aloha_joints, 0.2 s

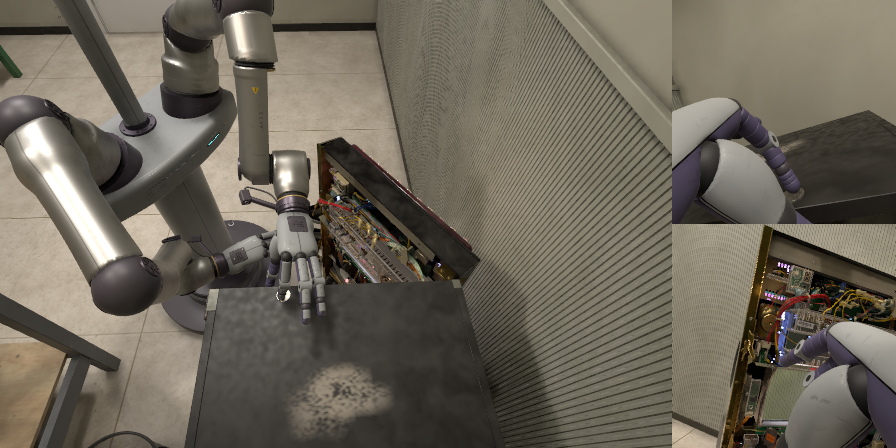R joints 25 88 128 -64 -72 -24, 352 -24 563, 11 70 -71, 68 47 57, 90, tips 27 -35 124, 28 115 137, 6 27 83, -11 24 77. L joints -31 67 103 -23 -52 10, 561 -224 821, 22 -65 -73, -63 48 -61, 99, tips 32 14 135, 22 -50 131, 6 -154 125, -21 -149 118. Camera 761 -417 1420, -26 51 -82, 88 47 1
[-0.533, 1.162, 1.798, -0.400, -0.904, 0.176, 0.94, 0.032, 0.014, 0.135, 0.022, -0.050, 0.131, 0.006, -0.154, 0.125, -0.021, -0.149, 0.118, 0.437, 1.543, 2.242, -1.117, -1.254, -0.423, 0.85, 0.027, -0.035, 0.124, 0.028, 0.115, 0.137, 0.006, 0.027, 0.083, -0.011, 0.024, 0.077]

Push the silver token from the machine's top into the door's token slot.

[-0.528, 1.156, 1.820, -0.401, -0.916, 0.169, 0.92, 0.028, 0.013, 0.136, 0.022, -0.048, 0.131, 0.005, -0.154, 0.125, -0.021, -0.149, 0.118, 0.437, 1.543, 2.242, -1.117, -1.254, -0.423, 0.85, 0.027, -0.035, 0.125, 0.028, 0.115, 0.137, 0.005, 0.027, 0.083, -0.010, 0.024, 0.077]
